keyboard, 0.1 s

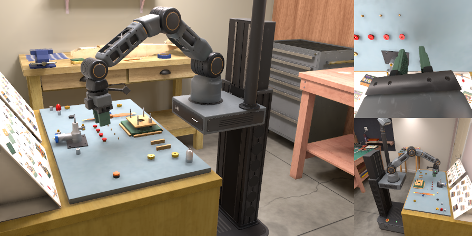R -256 434 1143, 8 100 6, 58 0 -81, 28. Base. Camera 550, 1 34 94, 100 -2 0

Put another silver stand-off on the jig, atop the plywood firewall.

> a16 f3 s16 k1 j1
